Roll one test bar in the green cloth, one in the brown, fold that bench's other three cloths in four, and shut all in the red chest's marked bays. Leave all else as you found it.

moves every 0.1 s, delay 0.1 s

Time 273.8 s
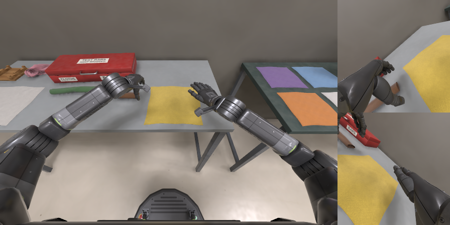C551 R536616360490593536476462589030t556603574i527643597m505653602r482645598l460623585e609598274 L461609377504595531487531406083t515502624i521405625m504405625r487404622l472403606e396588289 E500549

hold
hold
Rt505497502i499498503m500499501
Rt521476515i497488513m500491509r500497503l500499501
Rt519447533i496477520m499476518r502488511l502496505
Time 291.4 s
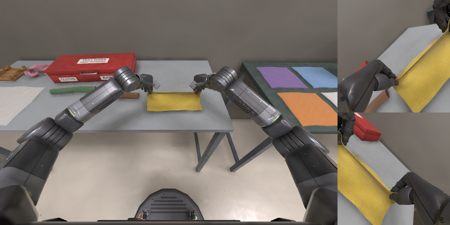C551 R535612378495598517474482595000t513542625i518552626m504551626r487547622l473549610e598591290 L474612378505598517475518405000t516456625i518446627m504451627r488453622l472451609e406587296 E500549

R501504507496500498500 L499504507496500502500
L499501501
R501500499
hold
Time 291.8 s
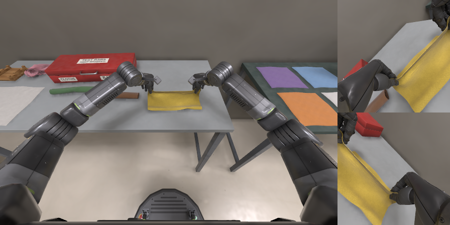C551 R535613381497599512474488596000t513542625i518552626m504551626r487547622l473549610e594588295 L474614381503599511475512404000t516456625i518446627m504451627r488453622l472451609e410585299 E500549

L499500500500500500500
R501502502499500500500 L499502502499500500500
R502505506497500499500 L500505506497500501500
R503509511494500498500 L501510511494500502500
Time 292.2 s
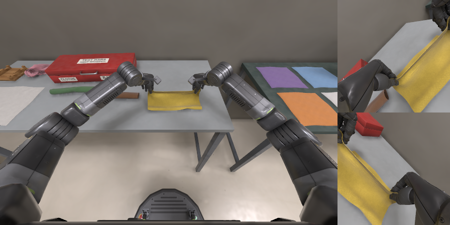C551 R535614382497599510474489596000t513542625i518552626m504551626r487547622l473549610e594588295 L474614382503599510475511404000t516456625i518446627m504451627r488453622l472451609e410585299 E500549

R503514516492500498500 L501515515492500503500
R503516517492501497500 L501516516492500503500
R503516515492501497500 L501516516492500503500
R502514512493500498500 L500514513493500502500
